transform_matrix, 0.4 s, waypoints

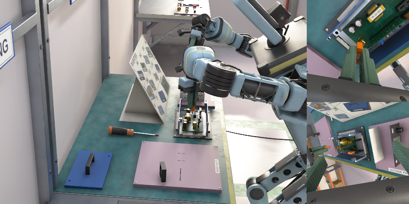R 461 -304 177, 24 72 -65, 0 -67 -74, 110. L 442 72 105, 0 1 -100, -84 -54 0, 8. Base. Camera 482 1750 877, 6 -91 -41, -100 -8 3
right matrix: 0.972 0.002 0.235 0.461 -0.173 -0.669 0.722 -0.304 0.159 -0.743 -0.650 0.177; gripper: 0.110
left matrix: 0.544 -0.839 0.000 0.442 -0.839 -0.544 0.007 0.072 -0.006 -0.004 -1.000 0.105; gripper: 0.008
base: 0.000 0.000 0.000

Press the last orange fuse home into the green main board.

right matrix: 0.972 0.007 0.236 0.461 -0.171 -0.670 0.722 -0.304 0.163 -0.742 -0.650 0.178
left matrix: 0.094 -0.996 -0.001 0.426 -0.996 -0.094 0.003 -0.024 -0.003 0.000 -1.000 0.098; gripper: 0.000
base: 0.001 0.001 0.000
